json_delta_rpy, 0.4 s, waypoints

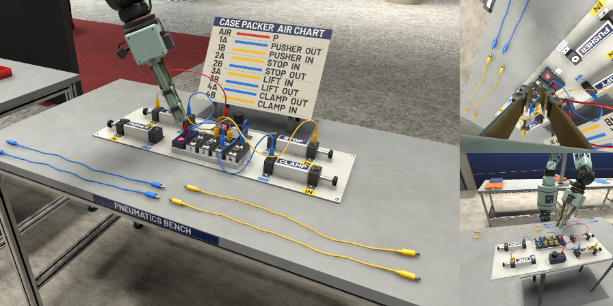R 956 -208 146, 9 -36 -93, 85 51 -11, 21. Camera 128 -725 567, 80 34 -49, 41 -91 3

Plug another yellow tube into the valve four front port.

{"arm": {"position": {"x": -44.9, "y": -73.5, "z": -7.5}, "rotation": {"roll": 20.7, "pitch": 7.2, "yaw": -12.6}}}
